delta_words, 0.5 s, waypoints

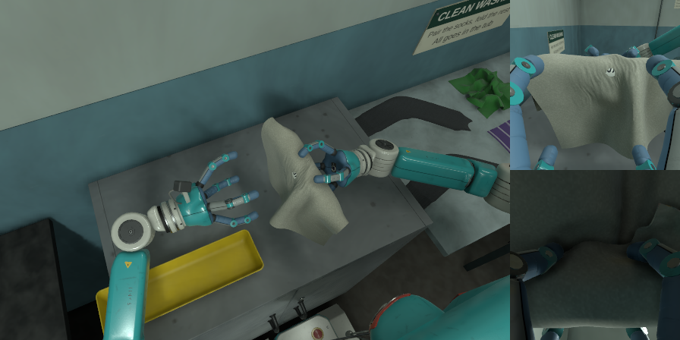R 110 581 334, -87 -30 -39, 49 -67 -56, 73, tips 0 -45 123, 45 0 123, 0 41 123, -42 0 123. L -14 582 307, 90 -1 43, 29 -72 -63, 115, tips 0 64 124, 64 0 123, 0 -64 123, -64 0 123. Camera 771, 1 86 51, 100 -2 0

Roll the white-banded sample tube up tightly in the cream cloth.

R right 0 close 15t500516498i476500495m500477495r523500495 L right 79 away 37t500500500i500500500m500500500r500500500
